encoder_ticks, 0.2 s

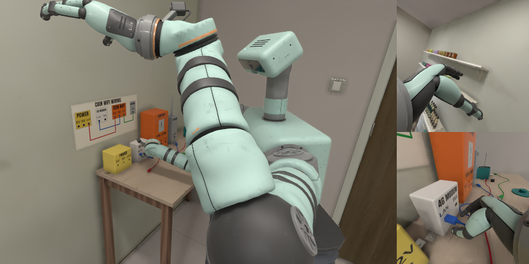R joints 26 13 26 80 -18 -86 142, 513 -557 56, 61 -35 -71, -50 -87 1, 18, tips 13 18 104, 13 61 105, 5 37 59. L joints 83 81 -21 125 73 -89 150, 472 214 664, 77 -61 -19, -63 -68 -38, 81, tips 13 10 103, 18 -89 104, 3 -89 105. Torso joints 278. Base. Camera 283 644 641, -5 -94 -33, -100 3 7
2343,2193,2342,2964,1841,1072,3662,18,13,18,104,13,61,105,5,37,59,2996,2967,1806,3465,2873,1031,3751,81,13,10,103,18,-89,104,3,-89,105,278,0,0,2048

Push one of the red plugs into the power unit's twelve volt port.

2327,2192,2340,2993,1857,1074,3639,16,13,19,104,13,60,105,5,36,62,2996,2967,1806,3465,2874,1031,3751,81,13,10,103,18,-89,104,3,-89,105,278,0,0,2048
